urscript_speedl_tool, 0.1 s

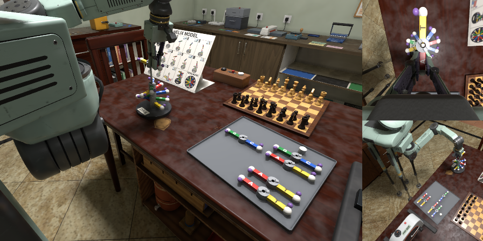R -95 234 736, -16 97 19, 75 0 66, 13. Base. Camera 461, 0 56 83, 100 -1 0

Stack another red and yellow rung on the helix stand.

speedl(in_tool([-0.036, 0.001, 0.155, 0.00, 0.00, 0.00]), a=5)
rq_move(254)
set_base([0.000, 0.000, 0.00])
